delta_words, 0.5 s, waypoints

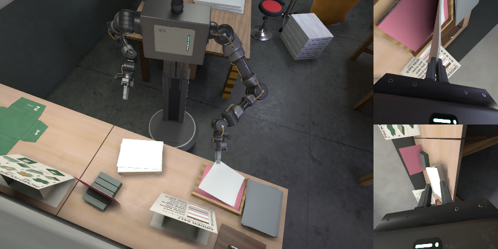R -315 1179 906, -9 50 -86, 6 87 50, 22. L 272 1157 466, 3 62 -78, 35 -74 -57, 4. Base. Camera 1386, 7 85 52, 100 -8 0

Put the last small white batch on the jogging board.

R right 0 L left 31 down 111 away 45 tipnear 5 cw 2 tipright 8 close 4 B500500500
